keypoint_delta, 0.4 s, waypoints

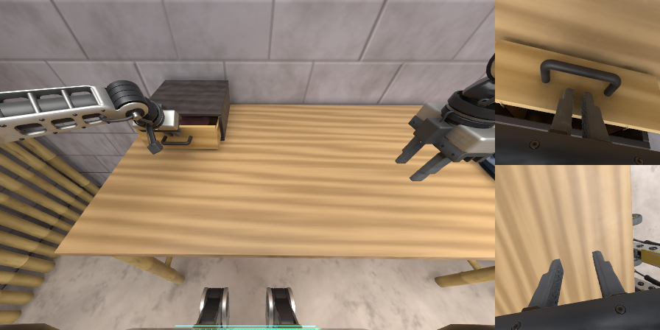R 355 270 236, 0 100 -1, 1 -1 -100, 40. L -246 337 447, 1 82 57, -100 0 1, 12. Base. Head 0 48. Camera 1236, 0 74 67, 100 0 0

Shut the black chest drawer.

R500501500 L500500531496500501505500501 B500500500
